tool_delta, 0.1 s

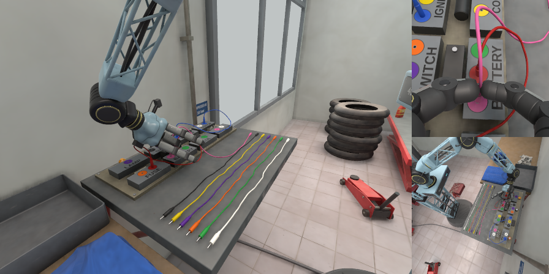R -139 296 645, 41 71 58, 82 0 -58, 0, tips 0 -13 159, 30 124 157, 0 10 161, -30 122 160. Base. Camera 378, -2 39 92, 100 5 0

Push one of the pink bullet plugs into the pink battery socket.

R499500501t500503497i500497503m500493496r500500499 B500500500
